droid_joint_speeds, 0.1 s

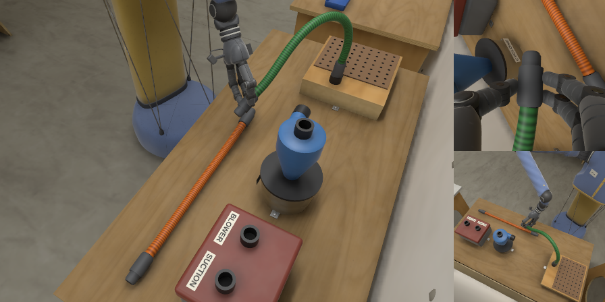R joints 106 37 -121 121 -69 -38 13, 782 -218 192, 59 -15 -80, -74 31 -60, 30, tips 0 -26 176, 15 27 178, -15 26 178. Torso joints 706. Base. Camera 1300 -775 904, -45 42 -79, 67 74 1

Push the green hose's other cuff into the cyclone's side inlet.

[0.10, -0.39, 0.02, -0.22, -0.09, 0.03, -0.18, 0.90, 0.000, 0.000, 0.000, 0.000, 0.000, 0.000, 0.000, 0.000, 0.000, 0.005, 0.000, 0.000, 0.00]
